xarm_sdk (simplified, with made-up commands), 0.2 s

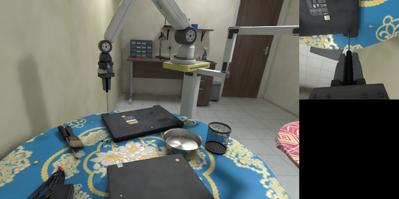R 498 -160 168, 0 0 -100, 96 -27 0, 12. Camera 924 524 401, -69 -64 -34, -69 72 4
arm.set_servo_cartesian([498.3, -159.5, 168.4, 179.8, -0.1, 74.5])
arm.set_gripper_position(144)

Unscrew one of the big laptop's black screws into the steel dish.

arm.set_servo_cartesian([498.3, -159.5, 164.4, 179.8, -0.1, 100.0])
arm.set_gripper_position(0)
